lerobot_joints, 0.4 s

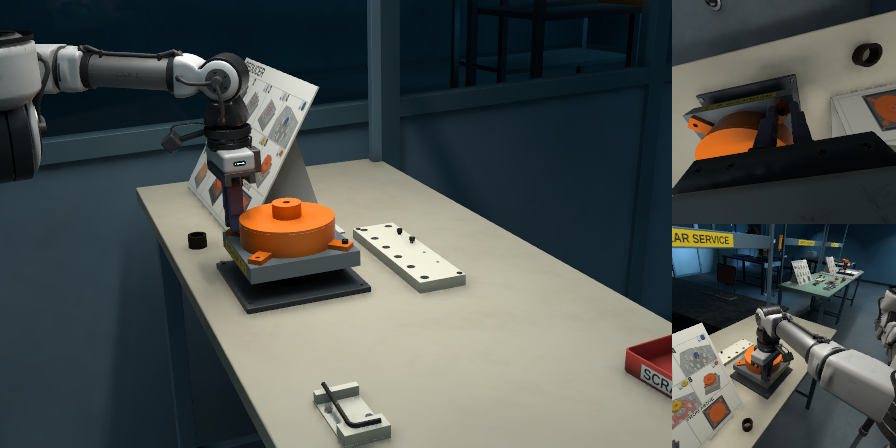R joints -96 94 91 125 -93 -86 151, 569 216 84, 0 0 -100, 1 100 0, 18. Torso joints 671. Base. Camera 263 -946 490, 36 87 -33, 92 -39 -3
{"j1.pos": -95.8, "j2.pos": 94.5, "j3.pos": 91.3, "j4.pos": 125.4, "j5.pos": -92.7, "j6.pos": -86.3, "j7.pos": 151.1, "grip.pos": 17, "t1.pos": 671.2, "forward.pos": 0.0, "left.pos": 0.0, "turn_left.pos": 0.0}

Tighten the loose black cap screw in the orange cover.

{"j1.pos": -95.5, "j2.pos": 95.3, "j3.pos": 92.3, "j4.pos": 125.6, "j5.pos": -92.9, "j6.pos": -85.2, "j7.pos": 116.6, "grip.pos": 12, "t1.pos": 674.4, "forward.pos": 0.2, "left.pos": -0.1, "turn_left.pos": 0.0}
